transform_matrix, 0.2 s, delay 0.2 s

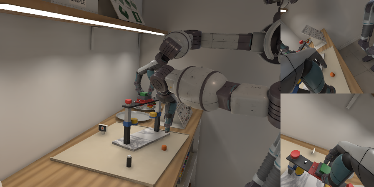R 664 198 1081, 0 1 -100, 94 -33 0, 31, tips 21 31 153, 34 83 155, 10 82 155. L 504 349 971, 1 0 -100, -7 100 0, 46, tips 22 -13 153, 22 -103 155, 9 -54 92. Base. Camera 303 1468 1327, 28 -94 -19, -95 -30 5
right matrix: 0.332 0.943 0.002 0.664 0.943 -0.332 0.011 0.198 0.011 -0.002 -1.000 1.081; gripper: 0.031; thumb: 0.021 0.031 0.153; index: 0.034 0.083 0.155; middle: 0.010 0.082 0.155
left matrix: -0.998 -0.067 0.013 0.504 -0.067 0.998 0.000 0.349 -0.013 -0.001 -1.000 0.971; gripper: 0.046; thumb: 0.022 -0.013 0.153; index: 0.022 -0.103 0.155; middle: 0.009 -0.054 0.092
base: 0.000 0.000 0.000

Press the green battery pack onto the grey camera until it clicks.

right matrix: 0.332 0.943 -0.001 0.661 0.943 -0.332 0.000 0.198 0.000 -0.001 -1.000 1.098; gripper: 0.025; thumb: 0.021 0.035 0.153; index: 0.034 0.079 0.155; middle: 0.009 0.080 0.155
left gripper: 0.045; thumb: 0.022 -0.012 0.153; index: 0.022 -0.104 0.155
